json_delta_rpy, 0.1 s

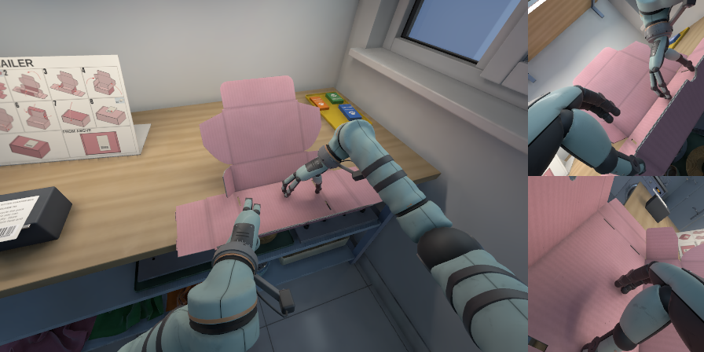R 574 -180 814, 1 2 -100, -2 100 2, 79, tips 13 -6 104, 18 86 105, 3 86 105. L 426 -26 896, 49 -10 -86, -85 16 -50, 59, tips 12 -4 104, 18 -75 105, 3 -75 105. Base. Head -7 33. Camera 195 -12 1285, 69 -10 -72, -12 -99 3

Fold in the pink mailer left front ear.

{"right": {"grip": 0.95}, "left": {"position": {"x": 0.0, "y": 17.3, "z": -8.9}, "rotation": {"roll": 0.0, "pitch": 0.0, "yaw": 0.5}, "grip": 0.74}}
